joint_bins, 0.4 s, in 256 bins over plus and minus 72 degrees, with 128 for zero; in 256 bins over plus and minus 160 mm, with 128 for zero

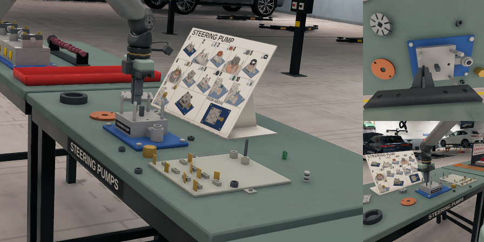R joints -3 31 6 99 -4 51 12, 561 73 85, -1 0 -100, -2 -100 0, 6. Torso joints 517. Base. Camera -196 -1389 460, 51 82 -25, 86 -51 7

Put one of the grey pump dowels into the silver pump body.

128 129 128 128 128 127 128 0 128 128 128 128
